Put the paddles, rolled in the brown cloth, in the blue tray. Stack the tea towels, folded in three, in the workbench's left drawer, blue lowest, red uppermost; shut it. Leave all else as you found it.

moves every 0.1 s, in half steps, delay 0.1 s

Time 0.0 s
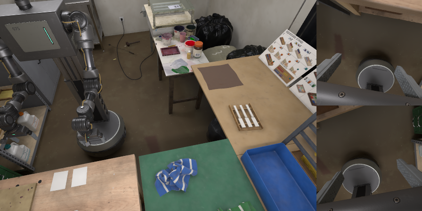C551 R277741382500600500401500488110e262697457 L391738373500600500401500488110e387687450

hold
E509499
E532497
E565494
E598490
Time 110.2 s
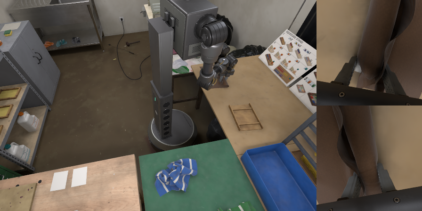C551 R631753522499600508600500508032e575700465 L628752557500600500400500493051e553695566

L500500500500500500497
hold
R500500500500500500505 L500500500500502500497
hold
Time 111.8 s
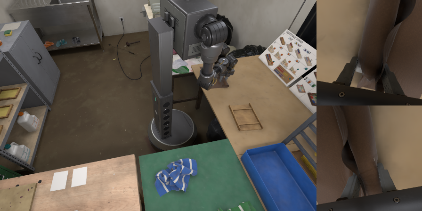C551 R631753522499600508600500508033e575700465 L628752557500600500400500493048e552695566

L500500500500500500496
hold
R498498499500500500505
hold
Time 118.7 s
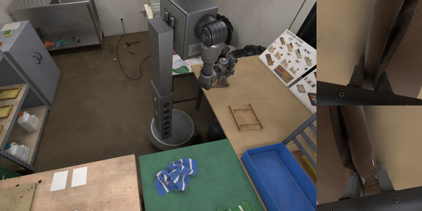C551 R631752522499600508600500509029e575700465 L628752557500600500400500493020e552695566

hold
hold
hold
hold
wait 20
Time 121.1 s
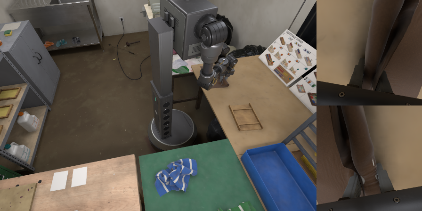C551 R631752522499600508600500509029e575700465 L628752557500600500400500493020e552695566

hold
hold
hold
hold
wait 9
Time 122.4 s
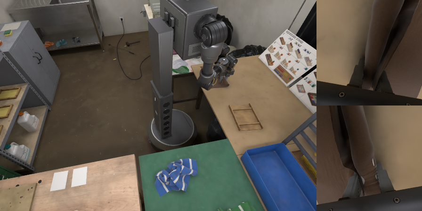C551 R631752522499600508600500509029e575700465 L628752557500600500400500493020e552695566

hold
hold
hold
hold
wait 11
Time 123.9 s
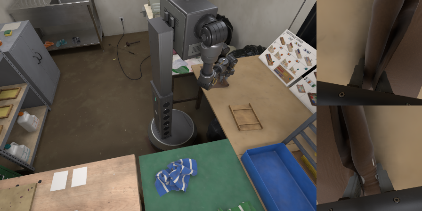C551 R631752522499600508600500509029e575700465 L628752557500600500400500493020e552695566

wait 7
L500502500500500500497
Re507498505
hold
Re514496508
hold
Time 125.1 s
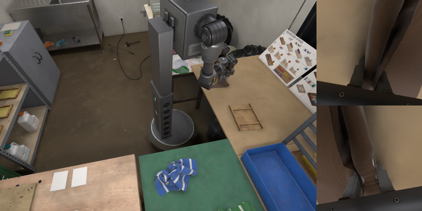C551 R631752522499600508600500508029e576699466 L628752557500600500400500493019e552695566

Re515496510
Re518496514
R502498501501500492500 L502498501501502492500
R504492500500500478500 L504492501502502477500
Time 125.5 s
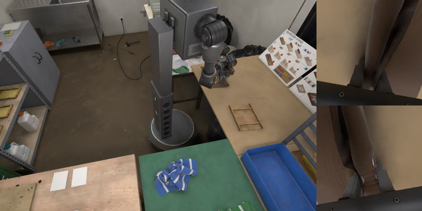C551 R631752522499600508600500508029e579699468 L628752557500600500400500493019e552695566

R504488500502500468507 L504488501502500468500
R503488499502500467500e497506464 L502488501502500467500
R503490499504500467500e496504471 L502490501502500467500
R504492501502500467500 L504492501503500465500
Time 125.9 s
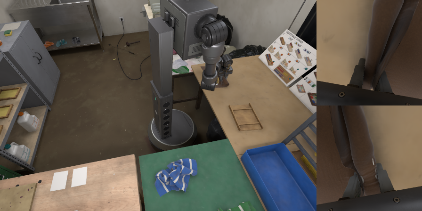C551 R632751522519598509598480508029e579700460 L629750557520598502402520493019e543698567

R506494502502500467500 L506494502503500465500
R506492500502500467500 L506492500503500465500
R503492499502500467500 L504492500502500467500
R504492500502500467500 L502492501502500467500
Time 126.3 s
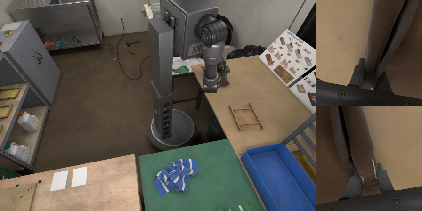C551 R633749522546588512588453508029e580700454 L630748558547588504412547494019e527701566

R504492501502500467500e470504495 L502492501502500467500
R504492501502500467500e456504498 L504492501503500465500
R502492501502500467500e449504497 L504492501503500465500
R503492499503500465500e453504499 L502492501502502467500
